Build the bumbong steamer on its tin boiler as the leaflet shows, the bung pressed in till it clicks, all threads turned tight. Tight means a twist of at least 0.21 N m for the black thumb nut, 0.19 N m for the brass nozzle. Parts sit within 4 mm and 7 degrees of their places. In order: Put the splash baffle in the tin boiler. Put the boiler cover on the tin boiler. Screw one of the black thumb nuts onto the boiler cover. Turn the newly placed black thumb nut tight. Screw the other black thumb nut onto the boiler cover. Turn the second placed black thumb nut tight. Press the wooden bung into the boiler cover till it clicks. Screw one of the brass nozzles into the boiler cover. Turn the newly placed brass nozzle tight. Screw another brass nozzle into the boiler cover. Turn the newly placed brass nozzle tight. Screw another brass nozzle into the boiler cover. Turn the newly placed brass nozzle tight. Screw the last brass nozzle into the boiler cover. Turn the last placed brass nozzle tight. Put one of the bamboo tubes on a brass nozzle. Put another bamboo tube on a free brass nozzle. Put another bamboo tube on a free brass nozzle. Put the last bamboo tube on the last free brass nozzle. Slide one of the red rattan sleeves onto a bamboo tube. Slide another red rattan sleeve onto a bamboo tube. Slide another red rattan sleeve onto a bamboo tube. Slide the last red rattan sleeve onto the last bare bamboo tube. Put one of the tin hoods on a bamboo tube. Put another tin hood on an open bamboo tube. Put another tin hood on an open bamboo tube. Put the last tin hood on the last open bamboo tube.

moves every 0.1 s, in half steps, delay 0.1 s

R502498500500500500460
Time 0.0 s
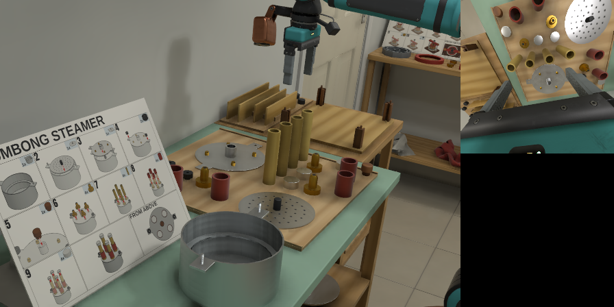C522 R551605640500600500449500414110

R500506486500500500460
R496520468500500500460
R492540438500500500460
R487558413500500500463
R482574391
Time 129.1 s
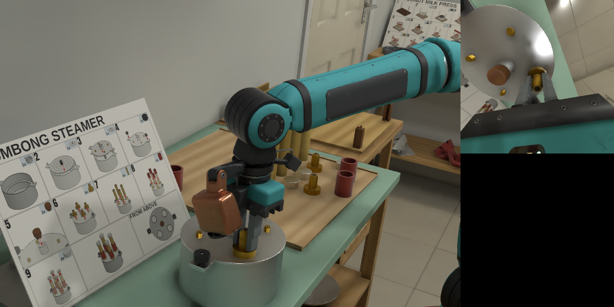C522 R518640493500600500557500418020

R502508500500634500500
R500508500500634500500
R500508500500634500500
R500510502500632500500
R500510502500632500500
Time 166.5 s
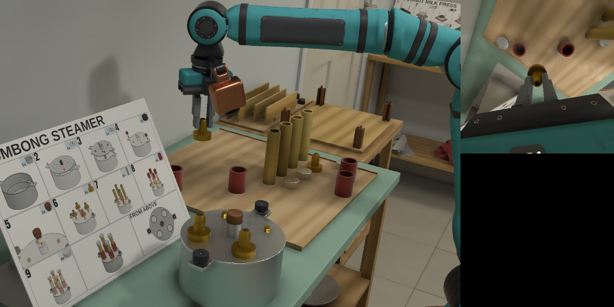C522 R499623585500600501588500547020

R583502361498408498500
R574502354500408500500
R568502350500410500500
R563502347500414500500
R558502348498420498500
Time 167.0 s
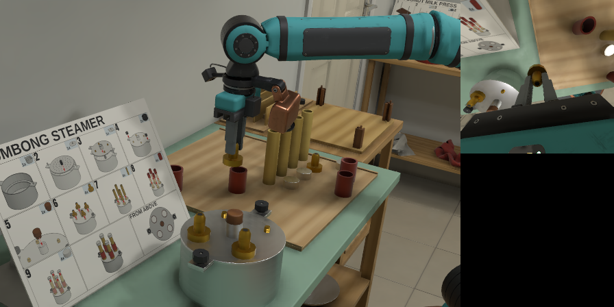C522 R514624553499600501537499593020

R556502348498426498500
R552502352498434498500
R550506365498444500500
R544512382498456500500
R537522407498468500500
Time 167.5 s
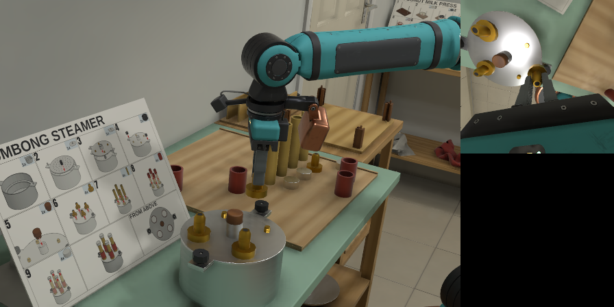C522 R525625522500600501490499599020

R528530430498476500500
R519534459
R510532481
R505520493
hold
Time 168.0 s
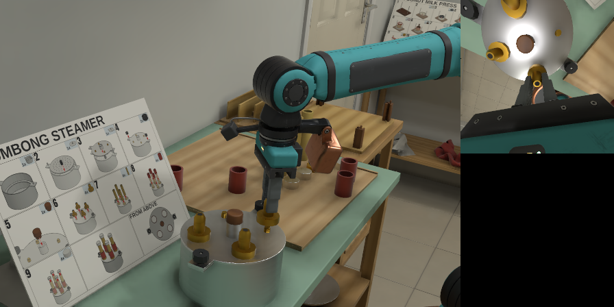C522 R529632513500600500479500598020

hold
R502498502
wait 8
R504500500
R504502500
R504506500502500500500
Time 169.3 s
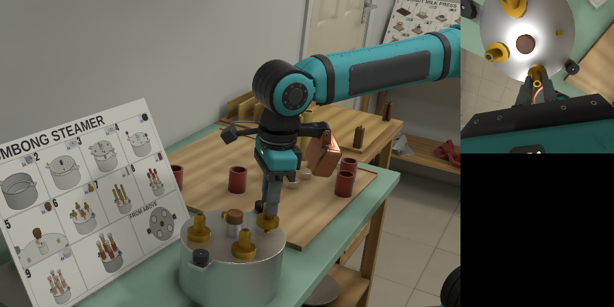C522 R529633513500600500479500598020

R504508500
R502510500
R502508500500506500500
R502504502498544500500
R502500502498588500500
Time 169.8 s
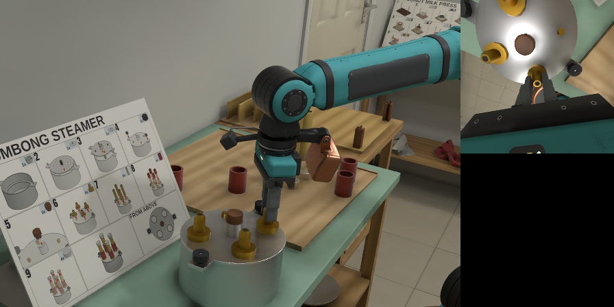C522 R529635512500600500486500599020

R502498502500620500500
R502498502500630500500
R502498502500630500500
R502498502500630500500
R504498501500630500500
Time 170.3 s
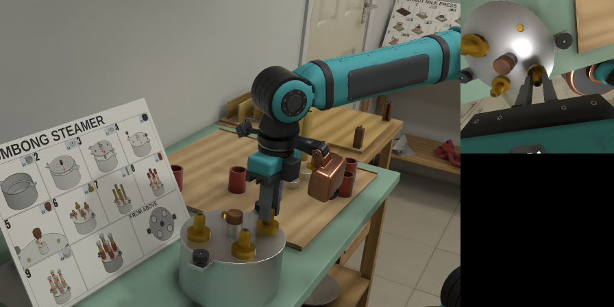C522 R529635512500600500573500569020

R504498501500632500500
R504498501500632500500
R504498501500630500500
R504498501500630500500
R504498501500630500500
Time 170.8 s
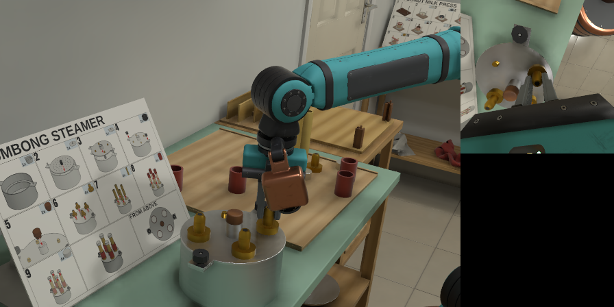C522 R529635512500600500597500475020

R504498501500632500500
R504498501500630500500
R504498501500630500500
R504498501500630500500
R504498501500632500500
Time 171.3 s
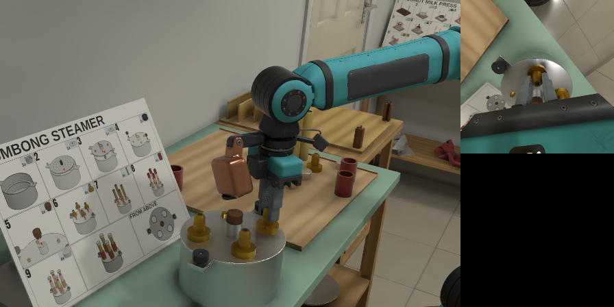C522 R529635512500600500531500405020

R504498501500632500500
R504498501500630500500
R504498501500630500500
R504498501500630500500
R504498501500632500500
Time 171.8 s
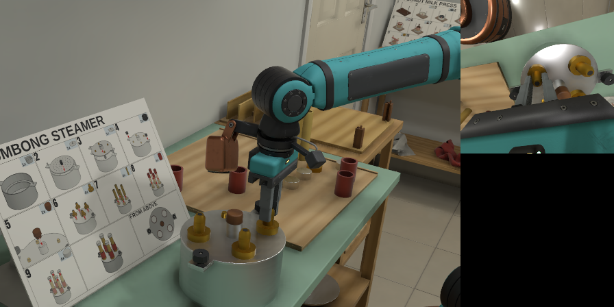C522 R529636512500600500436500423020

R504498500500632500500
R504498500500630500500
R504498500500630500500
R504498500500630500500
R504498500500630500500
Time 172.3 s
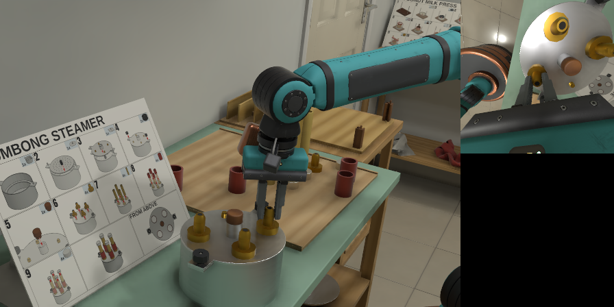C522 R529636512500600500401500513020

R504498501500630500500
R502498502500616500500
R502498502500586500500
R502498500500550500500
hold
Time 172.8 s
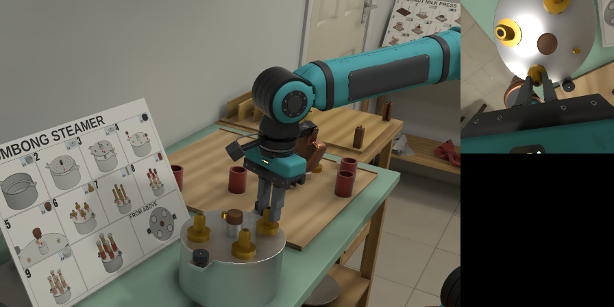C522 R529636512500600500439500579020

hold
hold
R502498500500456500515
R502498500500410500500
R502498500500374500500
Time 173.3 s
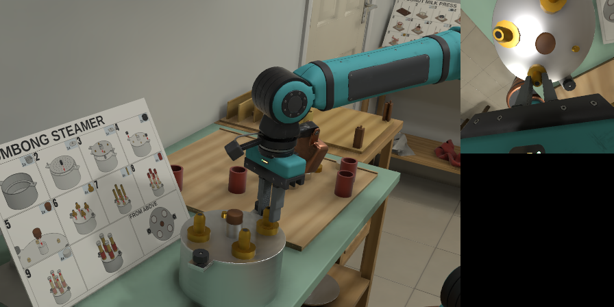C522 R529636512500600500425500566020

R502498500500366500500
R504498500500366500500
R504498501500368500500
R504496501500368500500
R502496502500368500500
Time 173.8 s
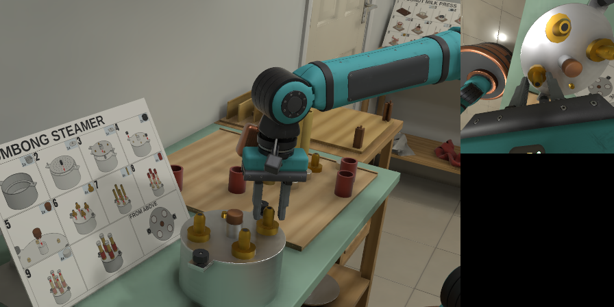C522 R529636512500600500405500470035

R502496502500368500500
R502496502498368500500
R502496502498368500500
R502498500498368500500
R502498500500368502500
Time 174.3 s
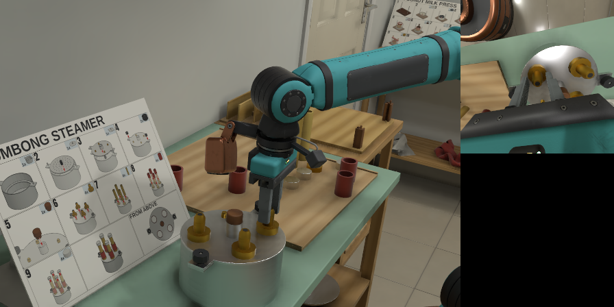C522 R529636512501600500476500403035

R504498500500368502500
R504496501500368500500
R504496501498368500500
R502498502498368500500
R502498502498368500500
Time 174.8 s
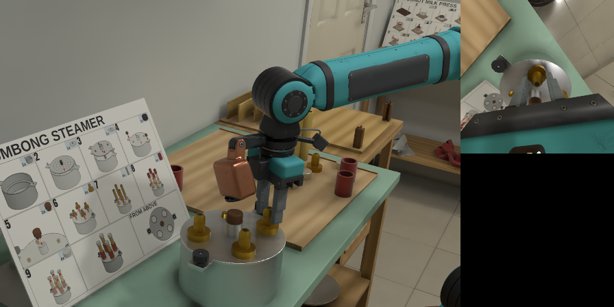C522 R529636512500600500570500429035

R502498502500368500500
R502496500500368500500
R502496500500368500500
R502496500500372500500
R502498502500394500500
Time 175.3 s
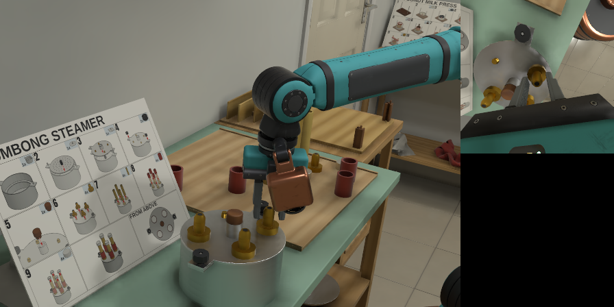C522 R529636512500600500598500522035

R502498502500430500465
R502498502500502500500
R502498500500570500500
R504498500500616500500
R504498500500632500500
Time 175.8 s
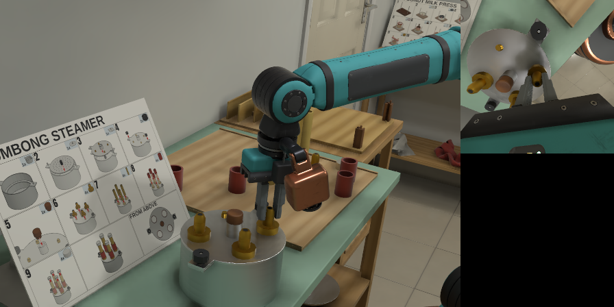C522 R529636512500600500599500516020

R504498500500634500500
R502498500500634500500
R502498500500632500500
R502498500500632500500
R502498500500632500500
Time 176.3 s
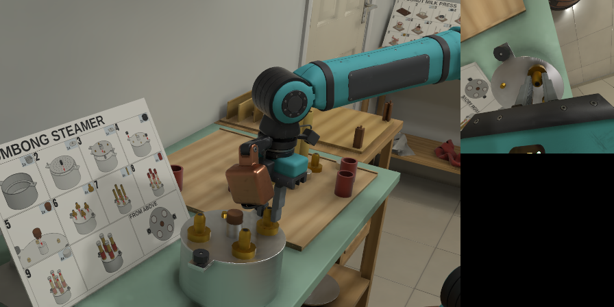C522 R529636512500600500564500424020

R502498500500632500500
R502498500500632500500
R502498500500632500500
R502498500500632500500
R502498502500632500500
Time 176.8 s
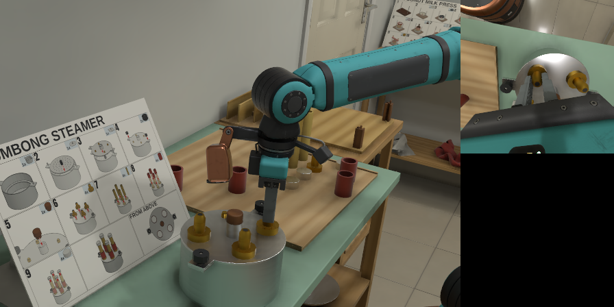C522 R529636512500600500469500405020

R502498502500632500500
R502498502500632500500
R502498502500632500500
R502498502500632500500
R502498502500632500500
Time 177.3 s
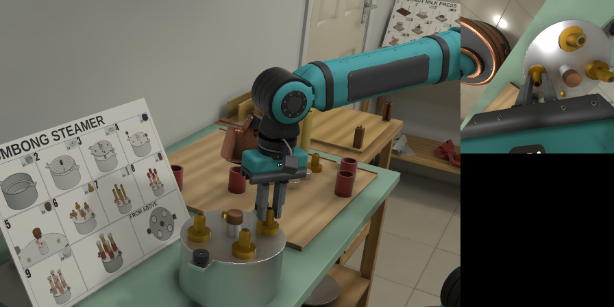C522 R529636512500600500403500477020

R502498502500632500500
R502498502500632500500
R502498502500628500500
R502498502500606500500
R504498501500578500500
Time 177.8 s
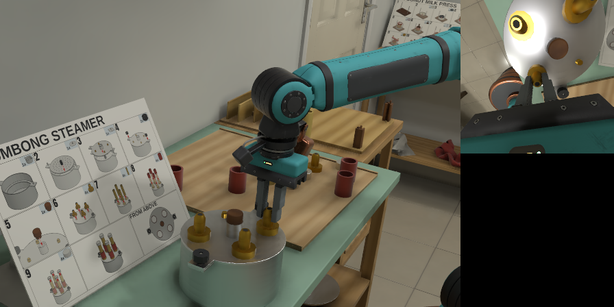C522 R529636512500600500426500568020

R504498501500544500500
hold
hold
hold
R502498502500454500515
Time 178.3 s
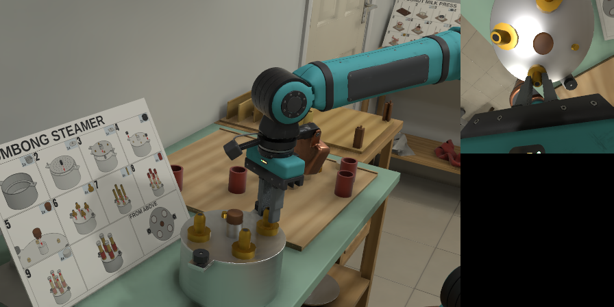C522 R529636512500600500441500581020

R502498502500410500500
R502498502500376500500
R504496500500370500500
R504496500500368502500
R504496500500368502500
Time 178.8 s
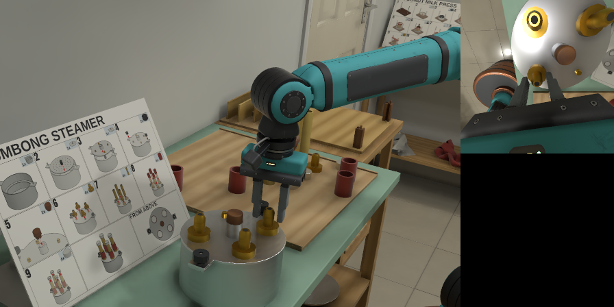C522 R529636512501600500401501511035

R502498502500368502500
R502498502500370500500
R502498500500370500500
R502496500500370500500
R502496500500370502500
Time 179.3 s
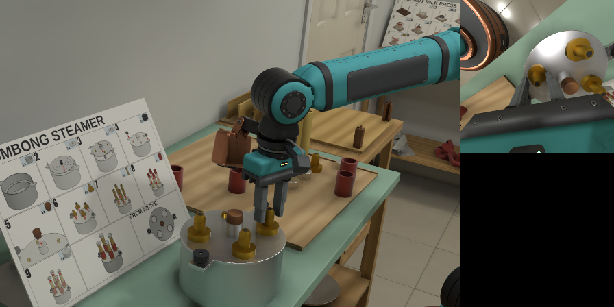C522 R529636512500600500438500422035

R502496502498370500500
R504498501498370500500
R504498501498368500500
R504498501500368500500
R502496502500368500500
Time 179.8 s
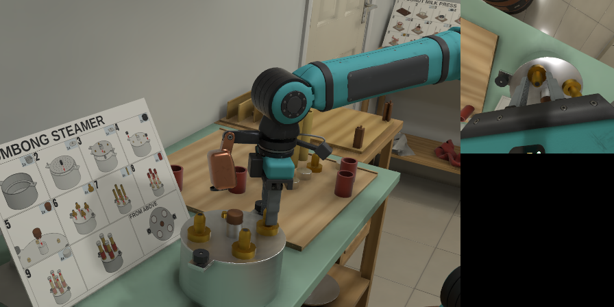C522 R529636512500600500533500406035

R502496500500370500500
R502498500498370500500
R502498500498370500500
R502498502500370500500
R502496502500370500500
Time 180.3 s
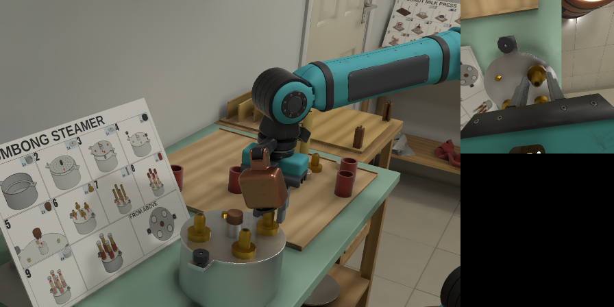C522 R529636512500600500598500478035

R502496502500374500500
R502496500500402500500
R502498500500444500465
R502498500500516500500
R502498502500576500500
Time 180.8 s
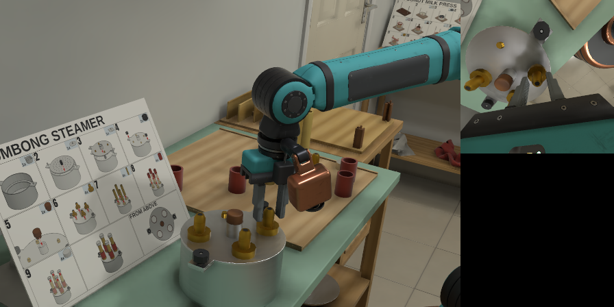C522 R529636512500600500593500538020

R502498502500618500500
R502498502500630500500
R502498502500632500500
R504498501500632500500
R504498501500630500500
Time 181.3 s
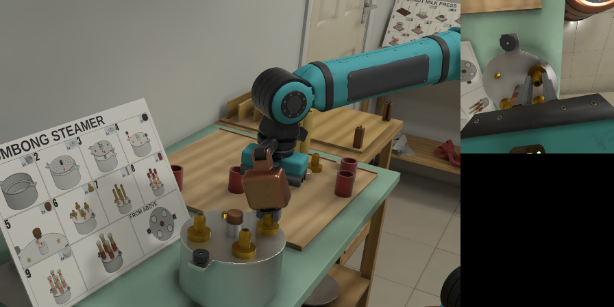C522 R529636512500600500584500446020

R504498501500630500500
R504498501500630500500
R504498501500632500500
R504498501500632500500
R504498501500632500500
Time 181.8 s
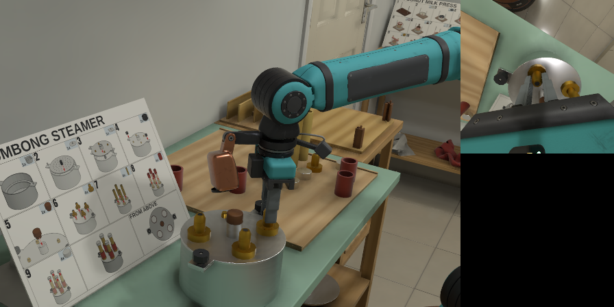C522 R529636512500600500499500400020

R504498501500630500500
R504498500500630500500
R504498500500630500500
R504498500500630500500
R504498500500630500500
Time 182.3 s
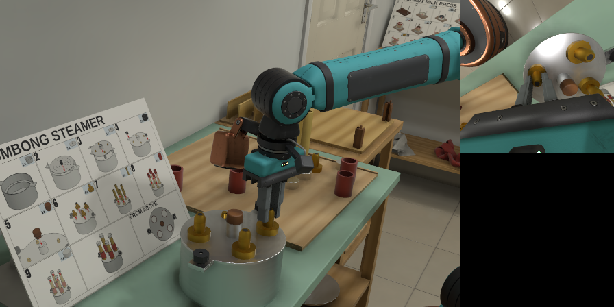C522 R529636512500600500415500447020

R504498500500630500500
R502498500500632500500
R502498500500632500500
R502498500500632500500
R502498500500624500500
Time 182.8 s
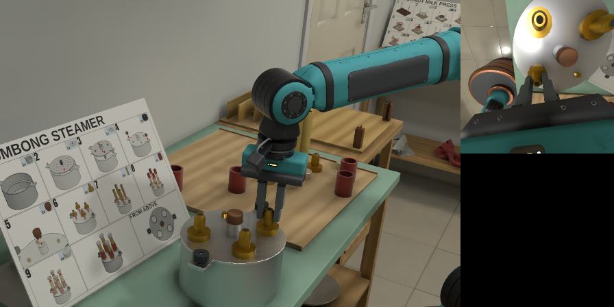C522 R529636512500600500410500544020

R502498500500598500500
R502498500500564500500
R502498500500530500500
R502498500500512500500
hold
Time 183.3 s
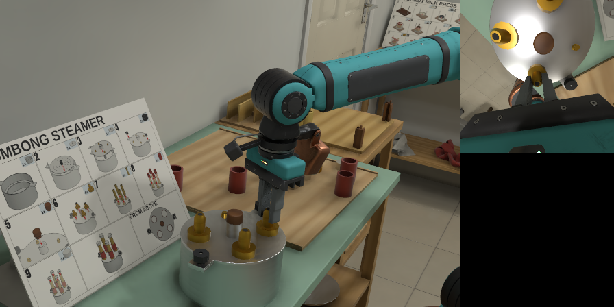C522 R529636512500600500441500581020

hold
hold
R502504500500454500515
R502510500500408500500
R502514502500372500500
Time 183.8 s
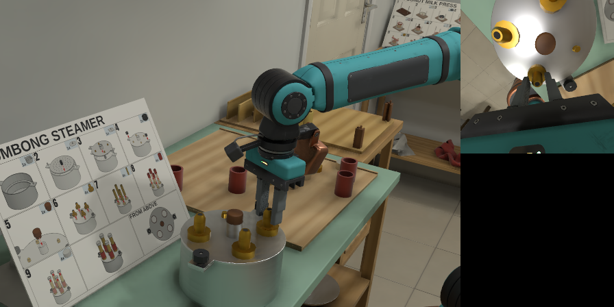C522 R529637512500600500425500566035

R504512501500368500500
R504508501500368500500
R504502500500368500500
R502498500500368502500
R502496500498368502500
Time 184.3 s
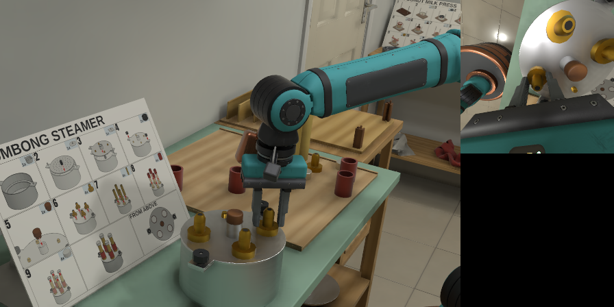C522 R529639512501600500405501470035

R502498502498368502500
R502498502500368500500
R502498502500368500500
R502496500500368500500
R504496501500368500500
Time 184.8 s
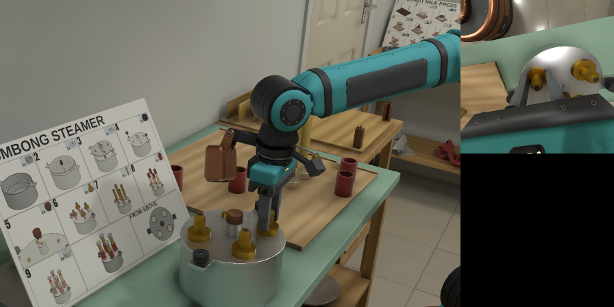C522 R529639512500600500476500403035

R504496501500368500500
R504498501498368500500
R502498500498368500500
R502498500498368500500
R502496500500368500500
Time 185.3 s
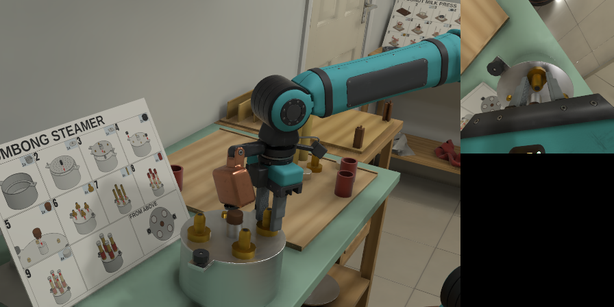C522 R529639512500600500570500429035

R502496502500368500500
R502498502500368500500
R502498502500368500500
R502498502500368500500
R502498500500370500500
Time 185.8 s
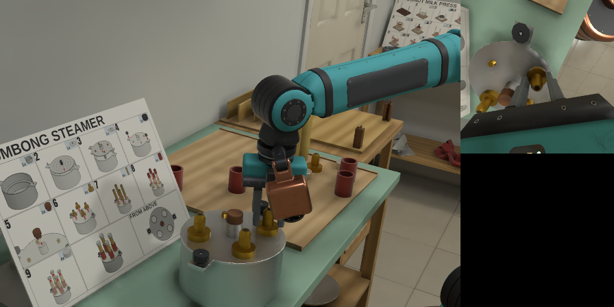C522 R529639512500600500597500522035

R502500500500376500465
R502500500500442498500
R502500502500530498500
R502500502500600500500
R502502502500628500500
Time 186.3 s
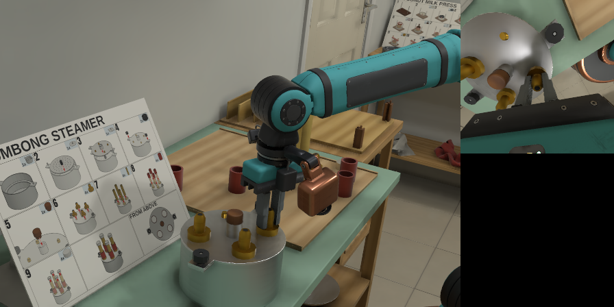C522 R529640512500600500589500545020

R502502502500634500500
R502502502500636500500
R502504502500634500500
R502504502500634500500
R504504501500634500500
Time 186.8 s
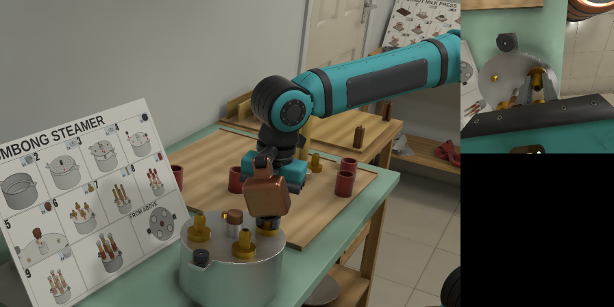C522 R529640512500600500585500448020

R504506501500634500500
R504506501500634500500
R504508501500634500500
R504508501500634500500
R504508501500634500500
